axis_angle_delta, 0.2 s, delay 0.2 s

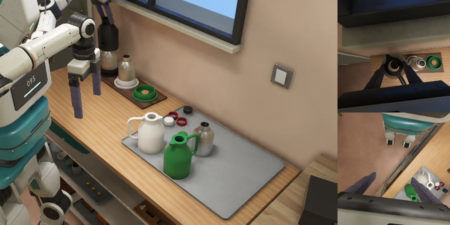R 371 -34 435, 0 0 -100, 0 100 0, 128. L 60 872 338, 16 30 -94, 88 -47 0, 62. Base. Camera 836 -930 1107, -18 80 -58, 97 25 5

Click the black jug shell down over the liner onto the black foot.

right position: 0.0 0.0 0.0
left position: 0.0 0.1 -6.8; rotation: -0.54 0.44 -0.71 0.4; gripper: 5.3
base: 0.0 0.0 0.0
